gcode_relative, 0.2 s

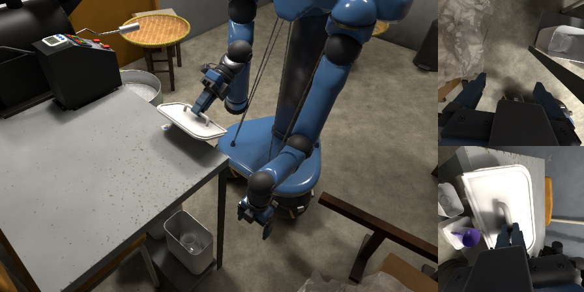R 549 10 827, 83 -1 -56, 56 -1 83, 9. L 572 286 507, 0 0 -100, 0 -100 0, 94. Camera 1056 561 1431, -52 -47 -71, -68 73 2

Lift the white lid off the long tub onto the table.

T1 G91 G1 X47.7 Y0.9 Z-1.4 A-0.2 B4.8 C-0.2 S0.0
